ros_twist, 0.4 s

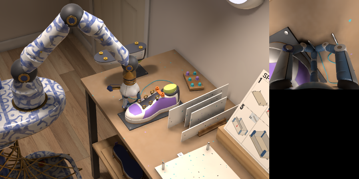R 485 -165 -1, 0 0 -100, 77 64 0, 3, tips 0 -11 132, 11 6 132, -4 2 133. Base. Camera -128 -1460 1313, 34 69 -65, 90 -43 2

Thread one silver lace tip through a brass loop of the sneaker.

twist: {linear: {x: 0.000, y: 0.000, z: 0.037}, angular: {x: 0.00, y: 0.00, z: 0.00}}
gripper: {position: 0.000}
thumb: {thumb_x: 0.000, thumb_y: 0.009, thumb_z: -0.005}
index: {index_x: -0.014, index_y: -0.007, index_z: -0.008}
middle: {middle_x: 0.009, middle_y: -0.003, middle_z: -0.010}
cmd_vel: {linear: {x: 0.000, y: 0.000}, angular: {z: 0.000}}
